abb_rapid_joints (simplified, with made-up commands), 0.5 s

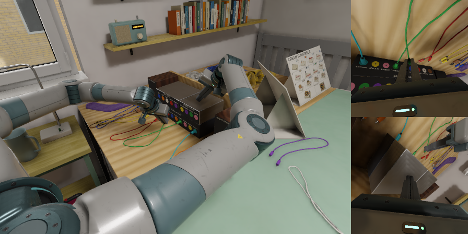R joints 81 19 -63 56 94 -71 19, 836 -42 178, 23 62 -75, -29 78 56, 0. L joints 79 25 -88 100 45 -87 87, 731 106 60, 57 11 -82, -20 98 0, 10. Torso joints 667. Base. Camera 90 -425 595, 69 49 -53, 55 -83 -7
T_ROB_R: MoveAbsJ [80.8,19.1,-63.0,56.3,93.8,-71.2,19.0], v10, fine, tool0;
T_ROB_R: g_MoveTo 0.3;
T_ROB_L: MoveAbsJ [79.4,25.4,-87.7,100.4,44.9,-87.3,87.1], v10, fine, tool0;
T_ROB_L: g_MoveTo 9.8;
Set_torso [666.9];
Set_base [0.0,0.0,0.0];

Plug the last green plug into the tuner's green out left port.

T_ROB_R: MoveAbsJ [80.1,18.3,-63.7,55.0,93.4,-71.4,18.5], v30, fine, tool0;
T_ROB_R: g_MoveTo 6.8;
T_ROB_L: MoveAbsJ [84.3,23.2,-86.6,102.3,51.9,-81.0,72.6], v200, fine, tool0;
T_ROB_L: g_MoveTo 0.0;
Set_torso [664.8];
Set_base [0.1,0.0,0.0];
